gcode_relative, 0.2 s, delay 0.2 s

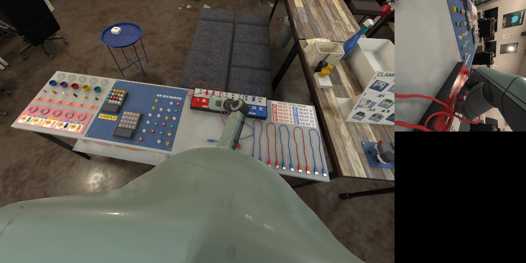R 721 30 62, 68 -4 -73, 2 100 -3, 1, tips 17 43 148, 22 71 150, 8 54 76, -13 51 68. Base. Camera 93 15 861, 45 10 -88, 23 -97 0

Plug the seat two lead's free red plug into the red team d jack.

G91 G1 X0.8 Y-1.0 Z-0.3 A0.0 B-0.1 C0.3 S0.2
M100 (thumb) -0.3 3.6 -0.9
M100 (index) 0.6 -2.0 -1.1
